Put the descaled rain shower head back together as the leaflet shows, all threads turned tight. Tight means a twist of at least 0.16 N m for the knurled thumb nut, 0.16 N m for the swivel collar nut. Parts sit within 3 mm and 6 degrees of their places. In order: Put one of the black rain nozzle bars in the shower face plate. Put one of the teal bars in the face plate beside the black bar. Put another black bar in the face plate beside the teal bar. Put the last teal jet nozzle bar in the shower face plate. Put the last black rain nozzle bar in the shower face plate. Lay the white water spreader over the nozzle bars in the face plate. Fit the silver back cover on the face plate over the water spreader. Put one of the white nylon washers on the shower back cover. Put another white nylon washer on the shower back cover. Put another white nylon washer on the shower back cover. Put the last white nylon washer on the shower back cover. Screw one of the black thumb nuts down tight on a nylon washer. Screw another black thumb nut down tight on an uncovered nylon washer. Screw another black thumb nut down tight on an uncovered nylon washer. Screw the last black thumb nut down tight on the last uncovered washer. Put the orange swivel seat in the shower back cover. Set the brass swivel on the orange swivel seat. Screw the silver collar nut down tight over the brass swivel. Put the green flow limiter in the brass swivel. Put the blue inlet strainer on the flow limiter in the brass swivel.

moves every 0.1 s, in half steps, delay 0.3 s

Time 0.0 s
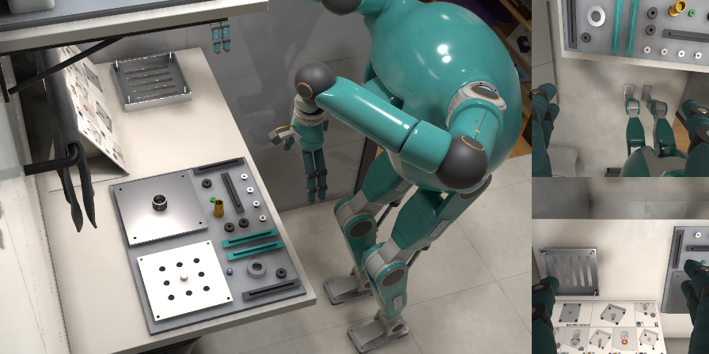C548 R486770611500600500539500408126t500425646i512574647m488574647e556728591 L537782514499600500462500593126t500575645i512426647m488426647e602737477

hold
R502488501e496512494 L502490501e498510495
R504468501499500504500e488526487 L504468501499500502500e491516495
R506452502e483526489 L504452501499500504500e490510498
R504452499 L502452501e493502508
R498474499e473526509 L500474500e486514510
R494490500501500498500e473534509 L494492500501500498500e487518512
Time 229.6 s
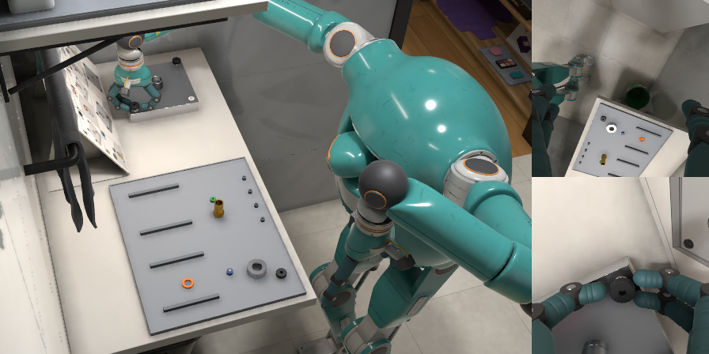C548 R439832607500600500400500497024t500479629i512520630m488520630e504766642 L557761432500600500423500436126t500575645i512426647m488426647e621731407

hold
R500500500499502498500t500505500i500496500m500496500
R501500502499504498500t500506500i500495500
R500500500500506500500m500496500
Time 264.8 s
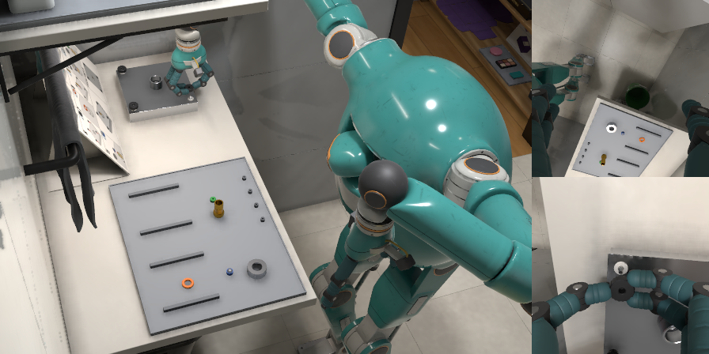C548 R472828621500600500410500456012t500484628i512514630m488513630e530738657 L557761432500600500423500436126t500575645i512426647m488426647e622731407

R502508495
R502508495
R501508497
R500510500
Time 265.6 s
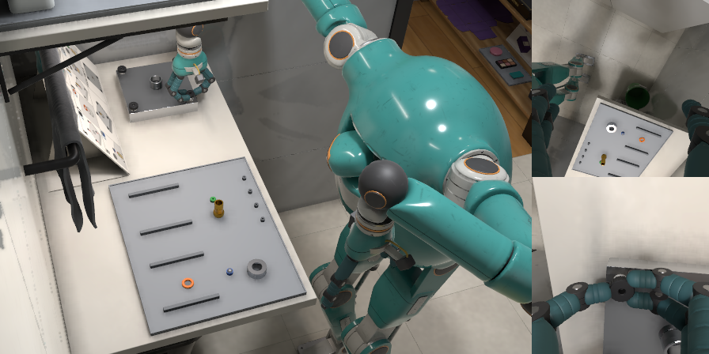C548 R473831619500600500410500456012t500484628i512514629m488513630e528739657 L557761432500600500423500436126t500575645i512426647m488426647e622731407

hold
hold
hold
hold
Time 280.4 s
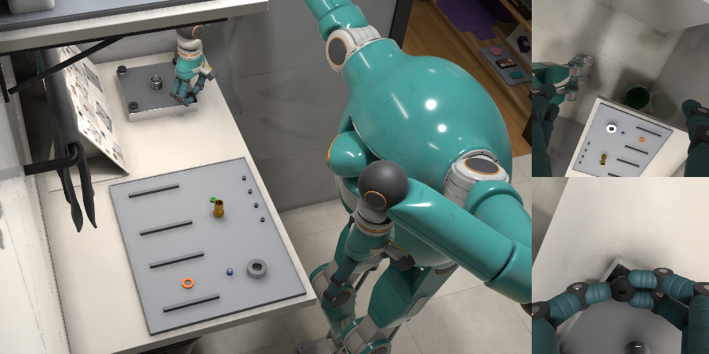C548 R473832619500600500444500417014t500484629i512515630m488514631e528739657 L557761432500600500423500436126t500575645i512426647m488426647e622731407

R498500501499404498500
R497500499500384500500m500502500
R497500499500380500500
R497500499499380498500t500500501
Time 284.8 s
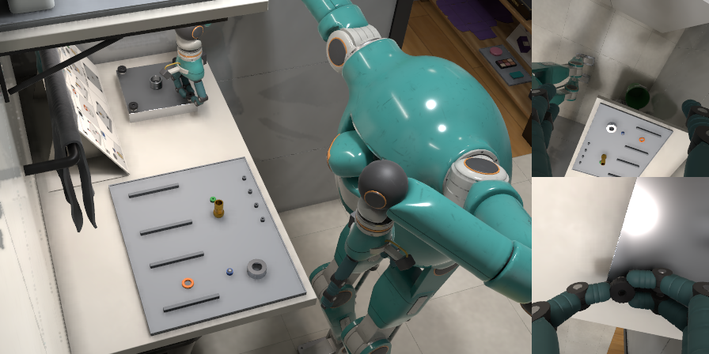C548 R473833619500600500448500585012t500484628i512514630m488514630e528740657 L557761432500600500423500436126t500575645i512426647m488426647e622731407

R498500501500622500500
R498500501500622500500
R499500503500622500500
R499500503500620500500
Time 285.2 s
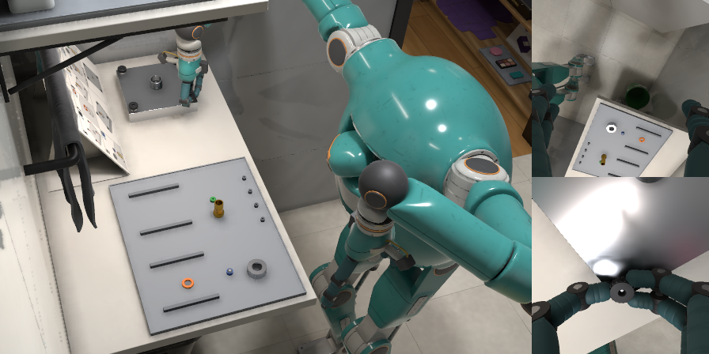C548 R473833619500600500533500595012t500485629i512513630m488513631e527740657 L557761432500600500423500436126t500575645i512426647m488426647e622731407

R499500503502620499500
R499500503502620499500
R501500502501620502500
R501500502501622502500
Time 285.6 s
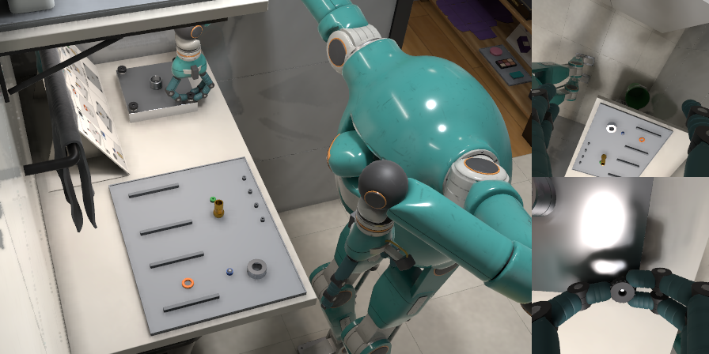C548 R472833619500600500594500534011t500485629i512513630m488513631e527740657 L557761432500600500423500436126t500575645i512426647m488426647e622731407

R501502502500622500500
R501502502500622500500
R501500502500622500500
R503500501500620500500
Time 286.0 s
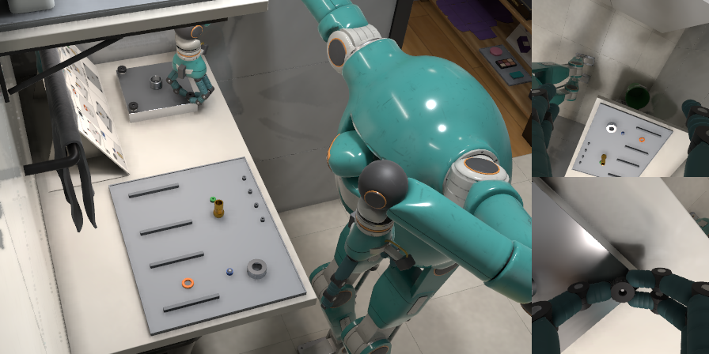C548 R472833619500600500586500448011t500485629i512514630m488513631e527740657 L557761432500600500423500436126t500575645i512426647m488426647e622731407

R503502501501618502500
R502502499501620502500
R502500499500612500500
R500500500500574500500
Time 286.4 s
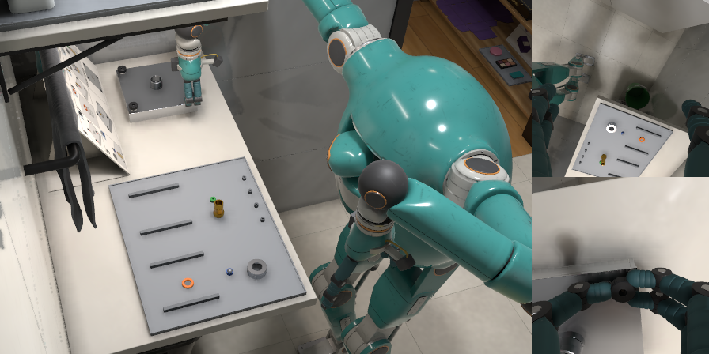C548 R473833619500600500514500401011t500485629i512514630m488513631e528739657 L557761432500600500423500436126t500575645i512426647m488426647e622731407

hold
R500500500500504500500
hold
Rt500505497i500495498m500495497
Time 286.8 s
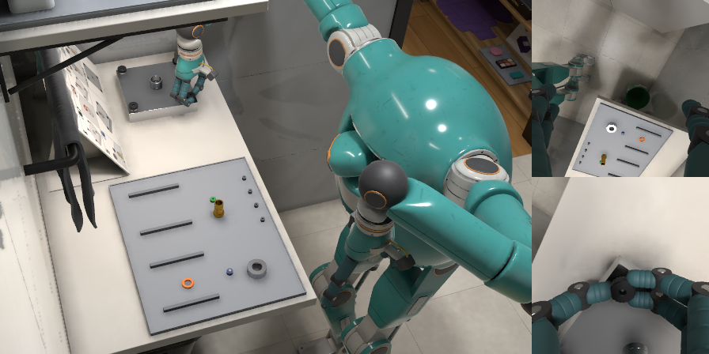C548 R473833619500600500443500418011t500485629i512514630m488513631e528739656 L557761432500600500423500436126t500575645i512426647m488426647e622731407

R500500500500498500500t500502499i500498499m500498499
R500500500500496500500t500499500i500501500m500501500
R500500500500496500500t500498500i500502500m500502500
R500500500499494498500t500497500i500503500m500503500
R500502500499490498500t500496500i500504500m500504500
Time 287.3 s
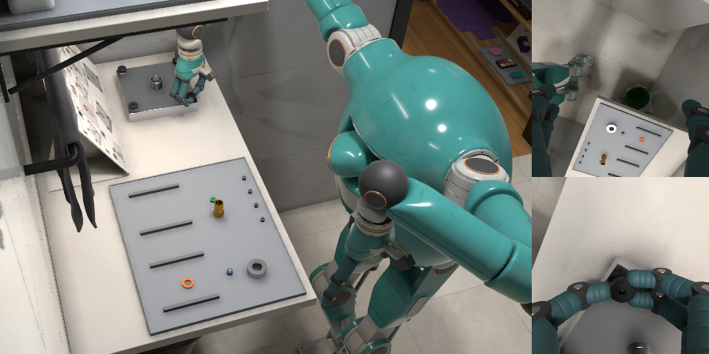C548 R473833619500600500442500419013t500484629i512514630m488514631e528739656 L557761432500600500423500436126t500575645i512426647m488426647e622731407

R498502501500480500500t500496500i500505500m500505500
R498500501500444500500t500498500i500503500
R500500500500404500500
R500500500500384500500
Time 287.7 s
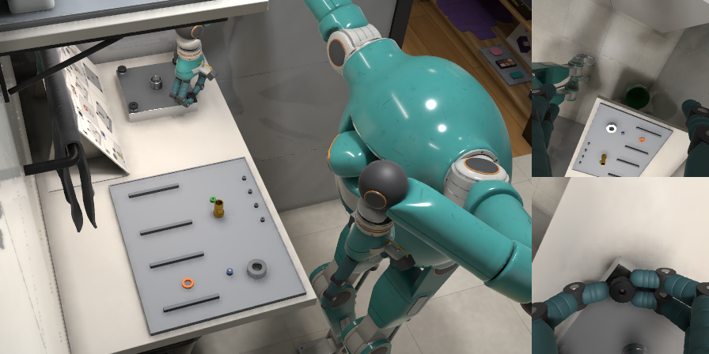C548 R473833619500600500450500414021t500480629i512518631m488518631e528739656 L557761432500600500423500436126t500575645i512426647m488426647e622731407

R498500501500382500500
R498500501500380500500
R497500499500380500500m500499500
R499500498499382498500
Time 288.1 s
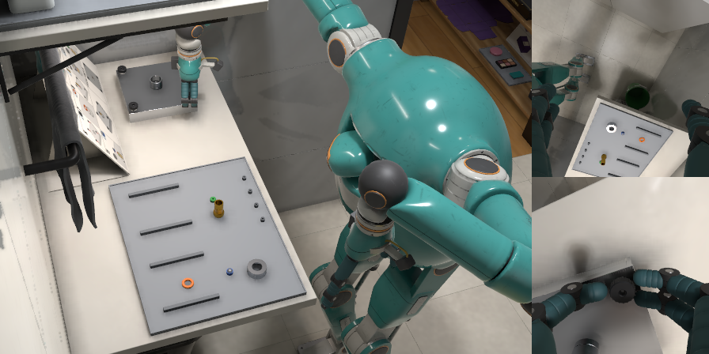C548 R473833619500600500514500401024t500479629i512520631m488520631e528739656 L557761432500600500423500436126t500575645i512426647m488426647e622731407

R499500498499382498500
R499500498500380500500
R499500498500380500500
R499500498500380500500
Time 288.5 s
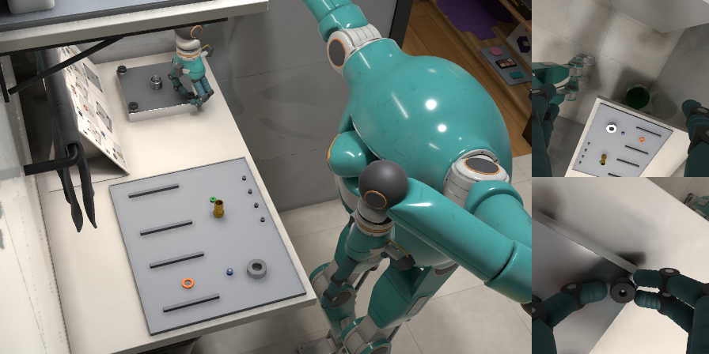C548 R472833619501600500585499447024t500479629i512520631m488520631e527740657 L557761432500600500423500436126t500575645i512426647m488426647e622731407

R499500498500380500500
R501500497500382500500
R501500497499382498500
R502498499499380498500
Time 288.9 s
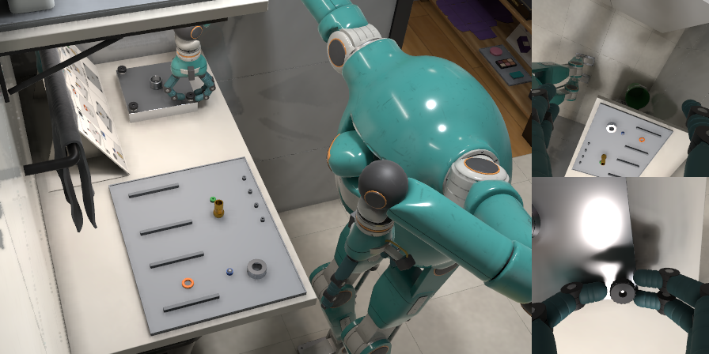C548 R472833619500600500594500533024t500479629i512520631m488520631e527741657 L557761432500600500423500436126t500575645i512426647m488426647e622731407

R502500499500380500500
R502500499500382500500
R503500501499382498500
R503500501499382498500
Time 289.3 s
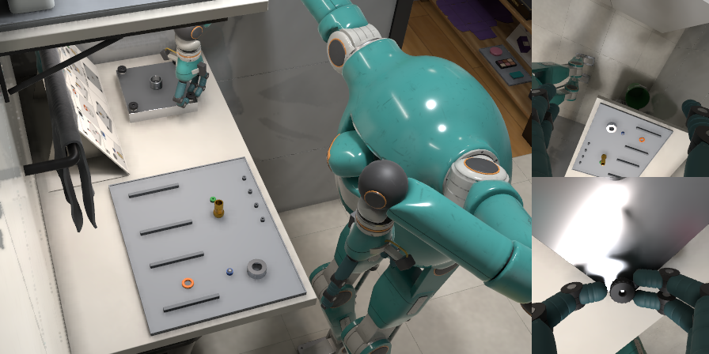C548 R473833619500600500535500594024t500479629i512520631m488520631e527741657 L557761432500600500423500436126t500575645i512426647m488426647e622731407

R503500501497380499500
R501500502497380499500
R501500502500380500500
R501500502500382500500
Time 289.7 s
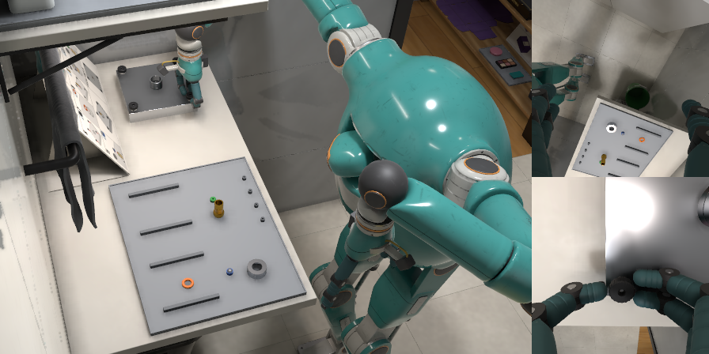C548 R473833619500600500450500587024t500479629i512520631m488520631e527740657 L557761432500600500423500436126t500575645i512426647m488426647e622731407

R501500502500382500500
R499500503500380500500
R498500501500388500500
R498500501500430500500
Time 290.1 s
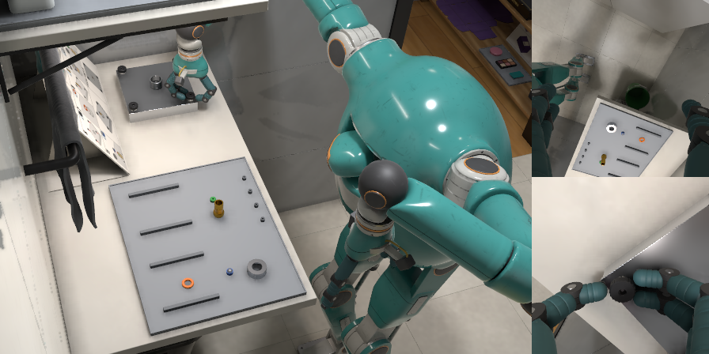C548 R473833619500600500401500517024t500479629i512520631m488520631e528739656 L557761432500600500423500436126t500575645i512426647m488426647e622731407

R500500500500474500500
hold
hold
R500500500499502498500t500504500i500496500m500495500
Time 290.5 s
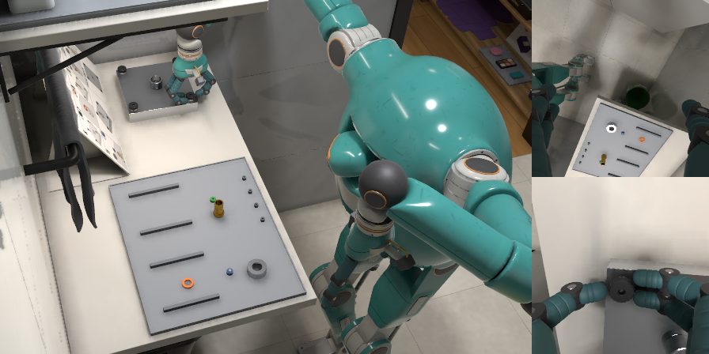C548 R473833619500600500411500454024t500479629i512520631m488520631e528739656 L557761432500600500423500436126t500575645i512426647m488426647e622731407

R501500502499504498500t500505500i500495500
R500500500500506500500i500495500m500494500
R500500500500514500500t500498500i500495500m500494500
R500500500500552500500t500500499i500499499m500498499
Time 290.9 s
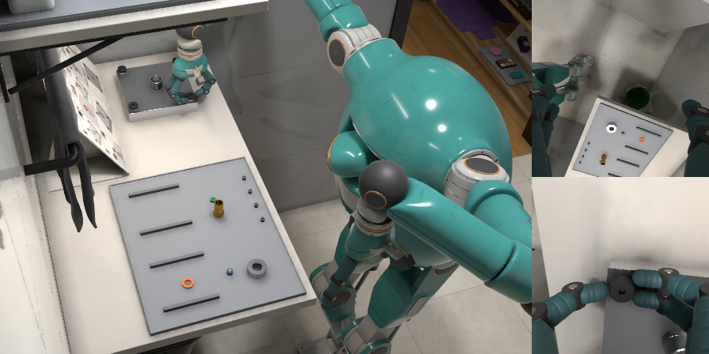C548 R473833619500600500411500455018t500482630i512517631m488516631e528739656 L557761432500600500423500436126t500575645i512426647m488426647e622731407

R502502499500594500500t500504497i500497498m500497497
R502502499501614502500t500507496i500496497m500495496
R499500498503618501500t500507496i500495497m500494496
R499498498500620500500t500505498
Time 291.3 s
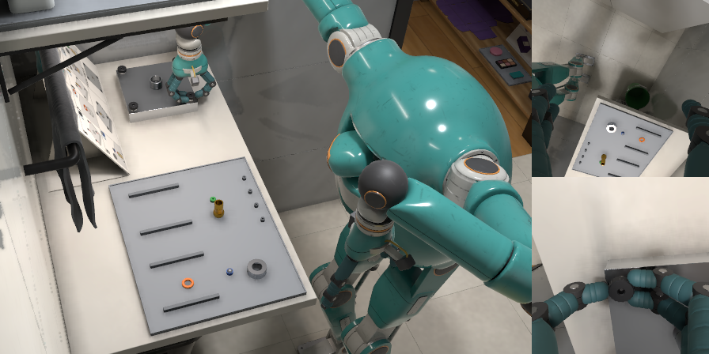C548 R473833619500600499402500481015t500482629i512515630m488514631e528739656 L557761432500600500423500436126t500575645i512426647m488426647e622731407

R497498499500622500500t500506498i500494498m500493498
R497498499501622502500
R497498499501620502500t500507497i500494498
R497500499500620500500t500508497
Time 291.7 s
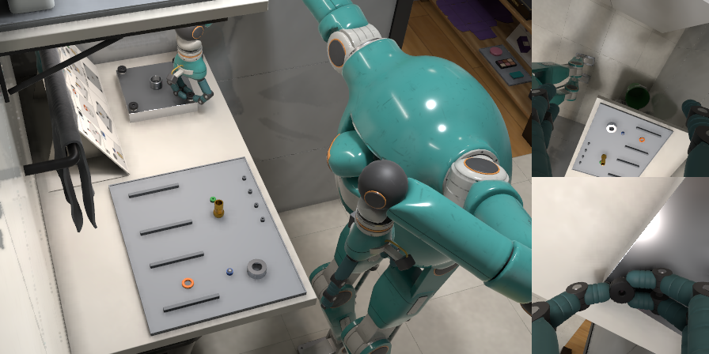C548 R473833619500600500422500563012t500484628i512514629m488513630e528739656 L557761432500600500423500436126t500575645i512426647m488426647e622731407

R497500499500622500500
R498500501501622502500
R498500501501620502500
R498500501500620500500
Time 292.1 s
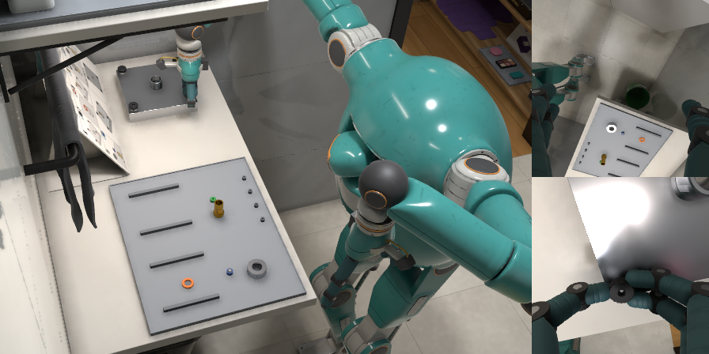C548 R473833619500600500500500600011t500484629i512513630m488513631e527740657 L557761432500600500423500436126t500575645i512426647m488426647e622731407

R496500501500622500500
R497500503500620500500
R499500503500620500500
R499500503500622500500
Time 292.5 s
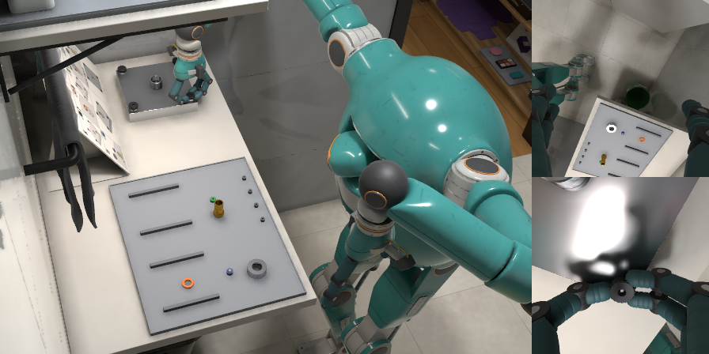C548 R473833619500600500578500562011t500485629i512513630m488513631e527740657 L557761432500600500423500436126t500575645i512426647m488426647e622731407

R499500503500620500500
R499500503502620499500
R499500503502620499500
R501502502501620502500
